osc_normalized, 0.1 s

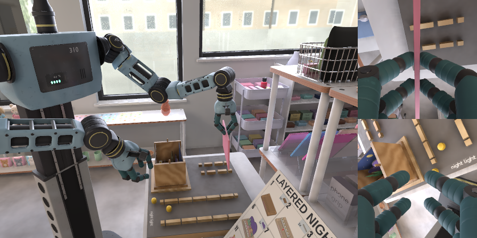R 446 -3 211, 9 58 -81, 17 -81 -56, 16, tips 19 -16 131, 19 16 131, -19 16 131, -19 -16 131. L 553 378 221, 7 5 -100, -86 -50 -8, 0, tips 19 7 130, 19 -8 130, -19 -8 131, -19 8 130. Base. Camera 884 -422 637, -53 75 -39, 82 57 -2

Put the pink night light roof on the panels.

[0.000, 0.000, 0.000, 0.000, 0.000, 0.000, 0.72, 0.000, 0.000, 0.000, 0.000, 0.000, 0.000, 0.000, 0.000, 0.000, 0.000, 0.000, 0.000, -0.023, -0.048, 0.041, 0.078, -0.038, -0.168, 1.00, 0.000, 0.000, 0.000, 0.000, 0.000, 0.000, 0.000, 0.000, 0.000, 0.000, 0.000, 0.000, 0.000, 0.000, 0.000]
